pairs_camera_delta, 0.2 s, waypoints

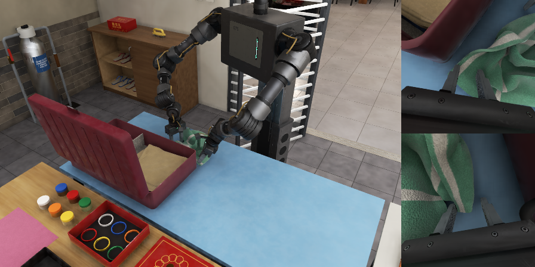R -135 46 1813, 3 81 58, -79 37 -48, 50. L -1 130 1683, -45 68 58, 18 -57 80, 34. Base. Camera 1104, -3 -81 -58

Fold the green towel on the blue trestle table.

R: position x=+0 y=+2 z=+2 | L: position x=-1 y=+2 z=+1 | base forward=+0 left=+0 turn_left=+0.0
